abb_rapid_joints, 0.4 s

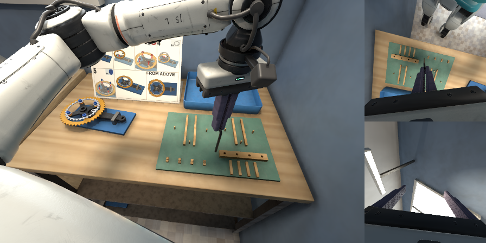R joints 167 -6 147 9 88 57 -125, 385 -15 1883, 63 71 32, 44 2 -90, 128. L joints 96 19 -80 96 -83 102 -64, 426 45 1051, -1 1 -100, -62 78 1, 5. Torso joints 391. Base. Head 22 48. Camera 143 30 1359, 62 26 -74, 38 -92 0
T_ROB_R: MoveAbsJ [167.3,-6.5,147.4,8.8,88.4,57.3,-124.8], vmax, fine, tool0;
T_ROB_R: g_MoveTo 128.0;
T_ROB_L: MoveAbsJ [95.5,19.3,-79.7,96.4,-83.1,102.2,-63.5], vmax, fine, tool0;
T_ROB_L: g_MoveTo 4.7;
Set_torso [391.1];
Set_base [0.0,0.0,0.0];
Set_head [22.4,47.9];

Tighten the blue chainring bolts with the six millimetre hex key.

T_ROB_R: MoveAbsJ [167.0,-6.3,147.3,8.3,88.3,57.3,-124.5], vmax, fine, tool0;
T_ROB_L: MoveAbsJ [93.7,10.4,-81.1,90.9,-86.2,99.6,-76.1], vmax, fine, tool0;
T_ROB_L: g_MoveTo 1.0;
